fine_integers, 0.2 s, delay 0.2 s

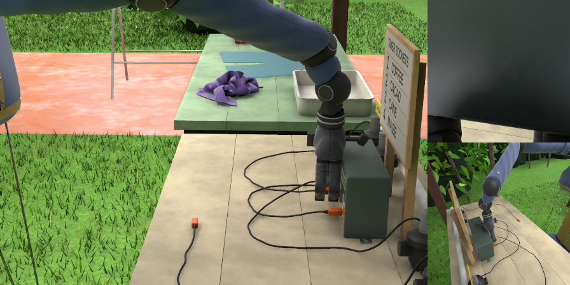R 916 196 40, -3 16 -99, 13 -98 -16, 15, tips 0 -19 158, 15 18 159, -15 18 160. Camera 1083 -1346 664, -26 91 -31, 96 27 -1
91561,19600,3952,-29773,-1927,333,1476,0,-1923,15832,1517,1781,15949,-1517,1825,15996

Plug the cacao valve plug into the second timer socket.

91596,19415,4122,-29769,-1929,355,1365,0,-1852,15835,1517,1801,16051,-1517,1746,15968
